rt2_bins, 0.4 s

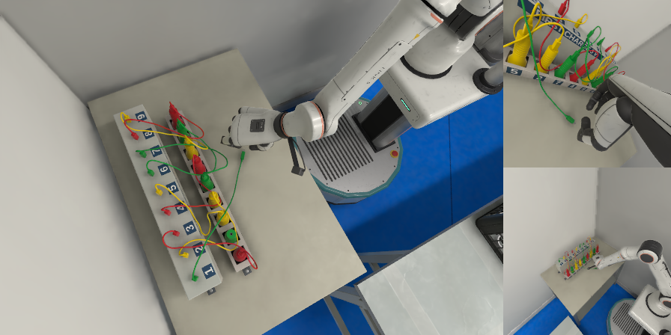R 664 -8 78, -4 -16 -99, 84 -53 6, 8, tips 24 46 154, 25 88 157, 9 62 105, -14 57 94, -31 55 84. Base. Camera 849 273 891, -20 -25 -95, -89 45 7

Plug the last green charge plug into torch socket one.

0 128 126 111 140 128 115 241 128 128 128 128 128 128 128 128 128 128 128 128 128 128 128 128 128 128
